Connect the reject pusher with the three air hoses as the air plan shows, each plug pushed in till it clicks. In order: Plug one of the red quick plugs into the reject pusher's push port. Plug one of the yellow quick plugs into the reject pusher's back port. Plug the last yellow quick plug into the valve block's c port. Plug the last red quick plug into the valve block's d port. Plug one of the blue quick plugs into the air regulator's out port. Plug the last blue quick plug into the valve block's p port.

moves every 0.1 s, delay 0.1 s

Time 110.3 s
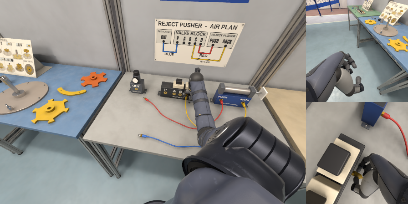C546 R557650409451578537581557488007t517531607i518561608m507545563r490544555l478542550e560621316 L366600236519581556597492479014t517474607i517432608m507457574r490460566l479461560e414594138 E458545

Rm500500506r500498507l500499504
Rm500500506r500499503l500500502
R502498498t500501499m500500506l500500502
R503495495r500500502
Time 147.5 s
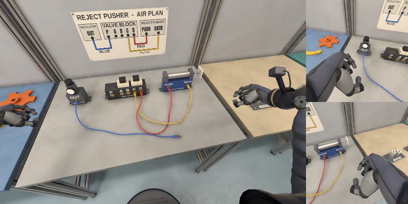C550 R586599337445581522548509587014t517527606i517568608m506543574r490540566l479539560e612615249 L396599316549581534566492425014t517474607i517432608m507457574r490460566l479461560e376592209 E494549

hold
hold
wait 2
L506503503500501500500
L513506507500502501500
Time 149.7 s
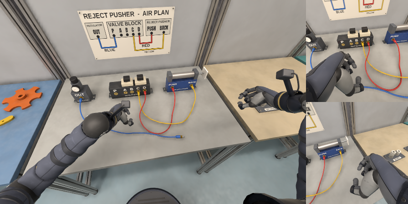C550 R589599336446581523550509586014t517527606i517568608m506543574r490540566l479539560e612615246 L476623331548586518539497408014t517474607i517432608m507457574r490460566l479461560e405619258 E495549

L553519484500507502500e537515506
L555519489500507502500e539512509
L555519495500507502500e540508511
L554519499500507503500e540505511
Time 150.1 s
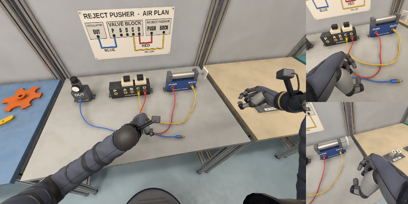C550 R589598336446581523550509586014t517527606i517568608m506543574r490540566l479539560e612615246 L502632323546588512529499404014t517474607i517432608m507457574r490460566l479461560e421625262 E495549

L548521501500507503500e535503509
L540524502500507502500e527501506
L528525502500506501500e516501503
L517524501500505501500e508501501
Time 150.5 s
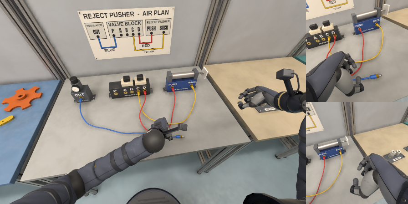C550 R589599336446581523550509586014t517527606i517568608m506543574r490540566l479539560e612615246 L523642323543590508518499402014t517474607i517432608m507457574r490460566l479461560e436627266 E495549

L509519501500504501500e503500500
L505513501e501500500
L502507501500501500500
L500503500
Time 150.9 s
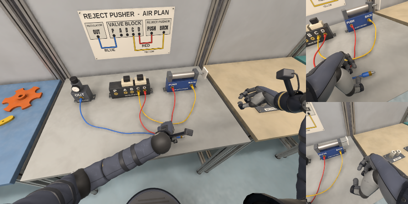C550 R589599336446581523550509586014t517527606i517568608m506543574r490540566l479539560e612615246 L529650323542591505513500401014t517474607i517432608m507457574r490460566l479461560e439627266 E495549

hold
hold
L502502500
L505505500
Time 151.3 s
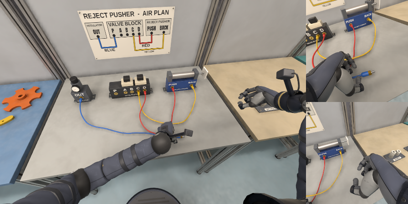C550 R589599336446581523550509586014t517527606i517568608m506543574r490540566l479539560e612615246 L529651323542591505512500401014t517474607i517432608m507457574r490460566l479461560e439627266 E495549

L509508499500499500500
L511510499
L509510499
L506510500
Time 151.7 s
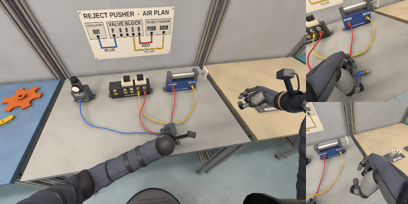C550 R589599336446581523550509586014t517527606i517568608m506543574r490540566l479539560e612615246 L533654323542591505513500401014t517474607i517432608m507457574r490460566l479461560e442627265 E495549

L503510500
L502508500
L501506500
L501503500
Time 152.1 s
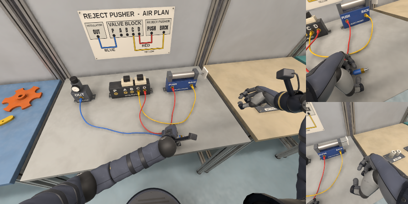C550 R589598336446581523550509586014t517527606i517568608m506543574r490540566l479539560e612615246 L535658323542591505513500401014t517474607i517432608m507457574r490460566l479461560e444628264 E495549

L501502500
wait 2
Lt500496500i500504500
Li500505500
Lt500496500
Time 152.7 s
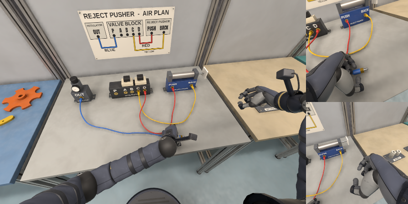C550 R589598336446581523550509586014t517527606i517568608m506543574r490540566l479539560e612615246 L535659323542591505513500401014t517474606i517432608m507457574r490460566l479461560e444628264 E495549

Lt500497500i501505500
Li501505500
Lt500498500
Lt500498500
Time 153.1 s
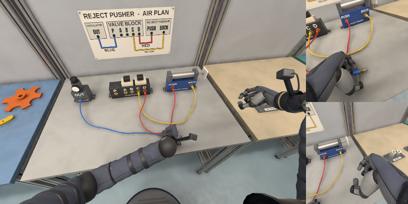C550 R589598336446581523550509586014t517527606i517568608m506543574r490540566l479539560e612615246 L535659323542591505513500401006t518469606i518439608m507457574r490460566l479461560e444628264 E495549

Lt501495498i501506497m500500499r500500499l500499499
Lt501488494i502512493m500500497r500500497l500500497
Lt502482490i504517489l501500497
Lt501487494i502513493m500500497r500500497l501499497
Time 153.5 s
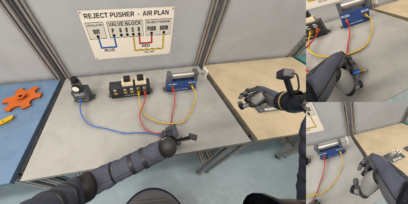C550 R589598336446581523550509586014t517527606i517568608m506543574r490540566l479539560e612615246 L535659323542591505513500401003t518467606i519442607m507457573r490460565l479461559e444628264 E495549

Lt500492496i501508496m500500497r500500497l501499497
Lm500500497
Lt501490494i499509495m500500497r500500497l500500498
Lt501489494i502510495m500500497r500499497l500500498
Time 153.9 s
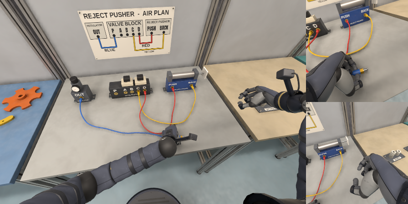C550 R589598336446581523550509586014t517527606i517568608m506543574r490540566l479539560e612615246 L535659323542591505513500401002t518466606i518442606m507457568r490460561l479460555e444628264 E495549

L499499500t501488493i502512494m500500497l500500498
L499496500501499499500t501486491i502514492m500500497r500499498l500499498
L498490501501499496500t501487492i502512493r500499498l500499498
L496483501501499494500t501491495i502508497m500499498r500499498
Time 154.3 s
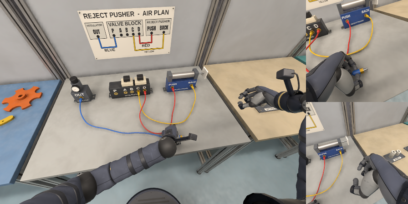C550 R589599336446581523550509586014t517527606i517568608m506543574r490540566l479539560e612615246 L535658323543590506514500401002t518466606i519442606m507457564r490459558l479460552e444628264 E495549

L492474502500497494500t501495496i498505498l500499499e492498502
L489466503498494493500t502494496r499499499l500499499e494498503
L486458506497490493500i498506497m500499499r499498499e500498504
L483452509496487494500e507498507
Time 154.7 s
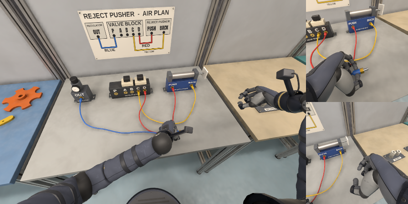C550 R589599336446581523550509586014t517527606i517568608m506543574r490540566l479539560e612615246 L531645325551585508521497402002t518466606i520441607m507456563r490458556l478458551e441628264 E495549

L479450512495485495500t501494496e511496510
L474454513494483495500t501492495i501509496e512495511
L468464516494482495500t501490494i501511495e507495510
L461474520494482495500t501488493i502512493
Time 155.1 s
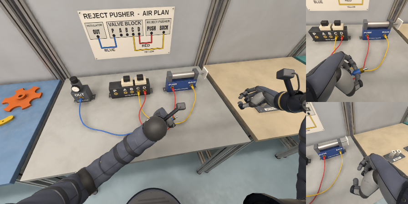C550 R589599336446581523550509586014t517527606i517568608m506543574r490540566l479539560e612615246 L521625330556582515542487410003t519466606i518441607m507455562r490457555l478458551e444626267 E495549

L455485523493483495500t501486492i503514492e489495508
L450494524493483496500t501487492i503513492e469489516
L447499526494482496500t501486493i503514494e453481521
L445500527494482495500t500491496i502510496e458484514
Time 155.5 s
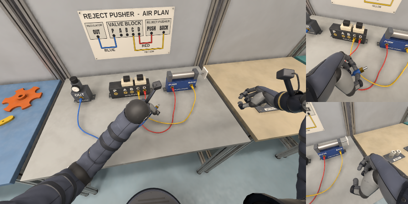C550 R589599336446581523550509586014t517527606i517568608m506543574r490540566l479539560e612615246 L501619340557579522563476426002t519466605i518442607m507455562r490457555l478458551e438624272 E495549

L445500527494483495500t500492496i502509496e473491504
L447500526494483495500e482495500
L448501525494483495500
L449505525494483496500
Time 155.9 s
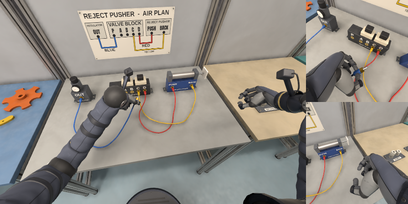C550 R589599336446581523550509586014t517527606i517568608m506543574r490540566l479539560e612615246 L477619352557577530577464447002t519466606i519442608m507455562r490457555l478458551e424619275 E495549

L452513523494482496500
L455522522494482495500t500491495i501510494
L461531519494483495500
L467537517495483495500t500489494i502512493e499502496
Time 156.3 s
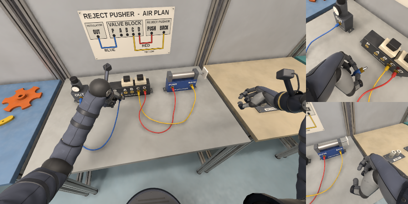C550 R589599336446581523550509586014t517527606i517568608m506543574r490540566l479539560e612615246 L457627362554576537584454472002t519466606i518442608m507455562r490457555l478458551e421618274 E495549

L474539517495482496500t501487493i503513492e503502499
L481536517494482496500t501485492i503515491
L488529517494484496500t501483490i504517489
L494523515495486496500t501481489i504518487
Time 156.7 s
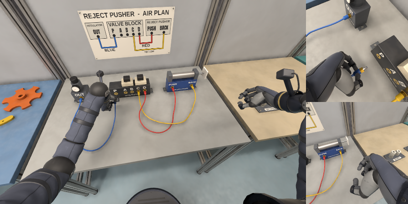C550 R589599336446581523550509586014t517527606i517568608m506543574r490540566l479539560e612615246 L446643370549576544584446499002t519466606i518442608m507455562r490457555l478458551e422619274 E495549

L498515511497489497500
L499509507498492498500e503495508
L499505504t501484491i504517489e498495505
Lt500488493i502513492e498498502
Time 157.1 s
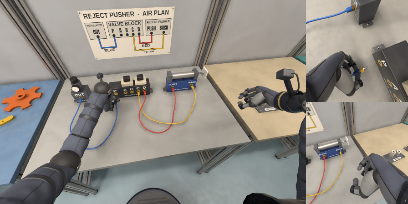C550 R589599336446581523550509586014t517527606i517568608m506543574r490540566l479539560e612615246 L445649374546576547581443513002t519465606i519442608m507455562r490457555l478458551e426617278 E495549

Lt500492496i502509495
L500500500500499500500
Li497509494
hold
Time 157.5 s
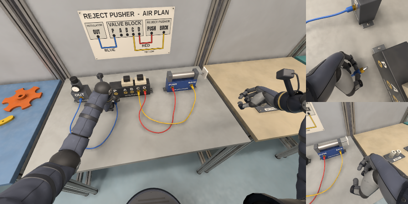C550 R589599336446581523550509586014t517527606i517568608m506543574r490540566l479539560e612615246 L445649375545576547581443515002t518466606i520442608m507455562r490457555l478458551e426617279 E495549

hold
L499499501499501500500
L499499503497503500500
L499499507494504499500e496487514
